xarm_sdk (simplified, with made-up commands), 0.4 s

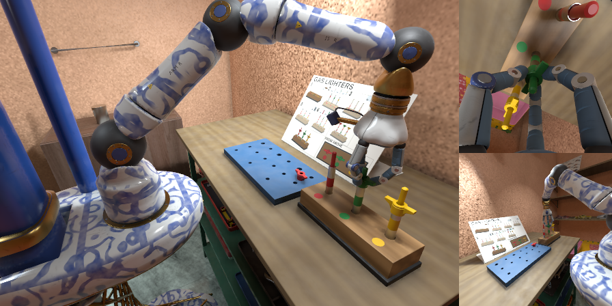R 529 -248 154, -7 4 -100, 100 1 -7, 18, tips 0 -20 146, 14 8 145, -14 8 145. Base. Camera 102 -544 456, 33 83 -45, 92 -40 -6
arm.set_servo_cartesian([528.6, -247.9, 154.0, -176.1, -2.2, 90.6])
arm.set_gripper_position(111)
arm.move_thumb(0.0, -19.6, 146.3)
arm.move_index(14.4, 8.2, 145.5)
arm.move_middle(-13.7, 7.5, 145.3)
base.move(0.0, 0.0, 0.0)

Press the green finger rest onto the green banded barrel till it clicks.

arm.set_servo_cartesian([528.8, -247.6, 148.7, -176.1, -2.2, 90.6])
arm.set_gripper_position(15)
arm.move_thumb(0.0, 5.4, 131.3)
arm.move_index(-2.6, -8.8, 131.4)
arm.move_middle(1.8, -7.5, 133.3)
base.move(-0.2, 0.1, 0.0)
